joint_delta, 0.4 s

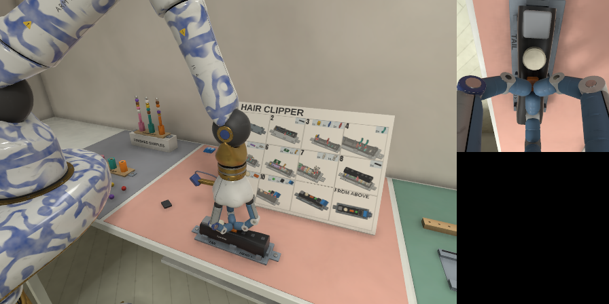R joints 48 46 -14 116 29 22 -59, 264 -350 46, 0 0 -100, 90 -44 0, 4, tips 0 -11 130, 9 5 130, -9 5 130. Torso joints 578. Base. Camera -145 -545 467, 81 40 -44, 43 -90 -2

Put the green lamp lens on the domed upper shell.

R400442491561493495561520t500490502i508505502m492505502
